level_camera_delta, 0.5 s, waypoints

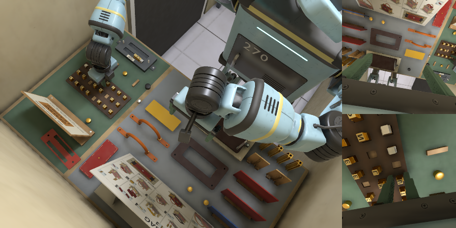R -177 1082 558, 0 100 -1, 64 1 77, 22. L 115 717 253, 0 100 0, -78 0 62, 110. Base. Camera 1115, 8 93 36, 100 -9 0

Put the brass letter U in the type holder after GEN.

R500501500500500500478 L500500500 B500500500
